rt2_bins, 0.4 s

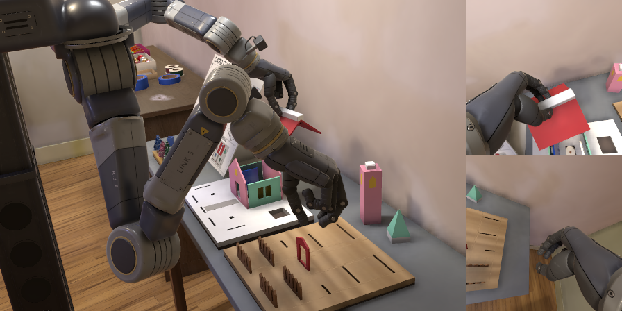R 331 -468 222, 0 1 -100, 91 -42 -1, 14, tips 15 32 124, 24 61 125, 6 62 125, -10 41 66, -22 39 60. L 527 45 215, 7 -25 -97, -97 -24 0, 16, tips 15 -31 124, 24 -62 125, 6 -62 125, -10 -42 56, -22 -42 51. Base. Camera -2 -1113 635, 29 88 -39, 93 -35 -9

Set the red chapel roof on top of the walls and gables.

0 128 128 128 128 128 128 218 128 128 128 128 128 128 128 128 128 128 128 128 128 128 128 117 127 129 127 128 70 251 128 128 128 128 128 128 128 128 128 128 128 128 128 128 128 128 128 128
